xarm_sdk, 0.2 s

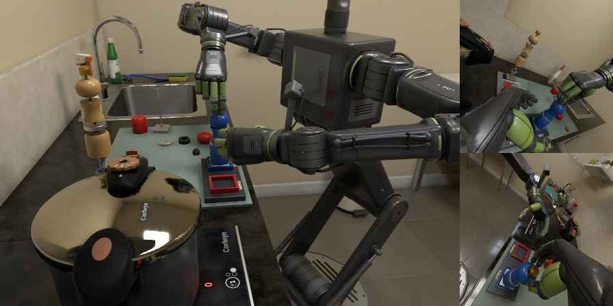R 390 8 199, 1 -3 -100, 44 90 -2, 30, tips 15 24 124, 24 70 125, 7 69 125, -10 40 66, -21 40 59. L 397 153 178, -41 -86 -31, -91 42 5, 76, tips 15 -1 124, 21 -92 126, 4 -92 125, -12 -93 122, -28 -93 108. Base. Camera 747 791 487, -40 -80 -44, -89 45 0
right.set_servo_cartesian([389.8, 8.2, 199.3, -178.7, 1.0, 153.7])
right.set_gripper_position(268)
right.move_thumb(14.7, 24.2, 124.0)
right.move_index(24.0, 69.6, 125.5)
right.move_middle(6.6, 69.2, 125.3)
right.move_ring(-9.8, 40.1, 66.2)
right.move_little(-21.0, 39.5, 59.4)
left.set_servo_cartesian([397.5, 153.0, 177.8, 170.5, -71.5, -105.7])
left.set_gripper_position(674)
left.move_thumb(14.9, -1.3, 124.0)
left.move_index(21.1, -92.4, 125.6)
left.move_middle(3.7, -92.3, 125.0)
left.move_ring(-12.3, -92.6, 121.8)
left.move_little(-27.7, -92.9, 107.9)
base.move(0.0, 0.0, 0.0)

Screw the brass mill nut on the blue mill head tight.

right.set_servo_cartesian([388.9, 9.3, 199.4, -178.5, 0.5, 168.7])
right.set_gripper_position(272)
right.move_thumb(14.6, 24.3, 124.0)
right.move_index(24.2, 69.7, 125.7)
right.move_ring(-9.8, 40.3, 65.5)
right.move_little(-20.7, 39.5, 59.5)
left.set_servo_cartesian([402.1, 136.1, 169.8, 171.3, -75.7, -108.4])
left.move_thumb(15.0, -1.2, 123.9)
left.move_index(21.0, -92.3, 125.6)
left.move_middle(3.7, -92.5, 125.0)
left.move_ring(-12.3, -92.5, 121.8)
left.move_little(-28.0, -93.8, 107.2)
base.move(0.2, 0.2, 0.0)
